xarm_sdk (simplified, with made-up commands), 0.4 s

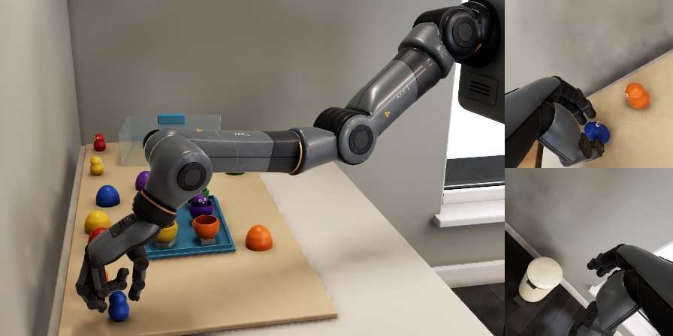R 428 -183 991, 0 0 -100, 100 0 0, 96, tips 17 -13 122, 29 106 123, 6 107 125, -18 107 121. L -96 894 873, 0 0 -100, 0 -100 0, 33, tips 17 -22 123, 26 -71 124, 6 -72 125, -13 -40 67. Base. Camera -968 1015 1386, 88 -34 -34, -36 -93 -1
right.set_servo_cartesian([428.1, -183.0, 990.7, -180.0, 0.0, 90.0])
right.set_gripper_position(850)
right.move_thumb(16.9, -12.7, 121.9)
right.move_index(29.1, 106.0, 123.5)
right.move_middle(5.6, 107.0, 124.6)
right.move_ring(-18.0, 106.8, 121.1)
left.set_servo_cartesian([-95.7, 893.9, 873.4, 179.8, 0.1, 0.1])
left.set_gripper_position(293)
left.move_thumb(16.8, -21.9, 123.3)
left.move_index(25.8, -71.4, 124.4)
left.move_middle(5.6, -71.7, 124.9)
left.move_ring(-13.1, -40.1, 66.5)
base.move(0.0, 0.0, 0.0)

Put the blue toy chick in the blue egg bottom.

right.set_servo_cartesian([428.0, -183.3, 990.4, -180.0, 0.0, 90.0])
right.move_thumb(16.8, -12.7, 121.9)
right.move_index(29.1, 105.9, 123.5)
left.set_servo_cartesian([-96.0, 893.3, 872.6, 179.9, 0.1, 0.1])
left.set_gripper_position(234)
left.move_thumb(16.8, -25.9, 123.3)
left.move_index(25.8, -67.4, 124.4)
left.move_middle(5.6, -65.7, 123.9)
left.move_ring(-13.3, -40.2, 65.9)
